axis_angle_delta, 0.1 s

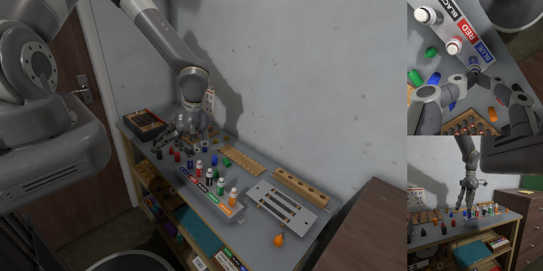R 444 34 126, -5 5 -100, -74 67 7, 0, tips 0 -11 174, 30 126 155, 0 10 175, -30 126 155. Base. Camera 80 -430 584, 57 61 -55, 74 -67 2

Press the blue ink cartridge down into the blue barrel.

position: -0.1 0.1 -1.6; rotation: -0.17 0.92 0.36 0.4; thumb: 0.0 0.2 0.3; index: 0.0 0.0 0.0; middle: 0.0 -0.9 0.1; ring: 0.0 0.0 0.0
base: 0.0 0.0 0.0
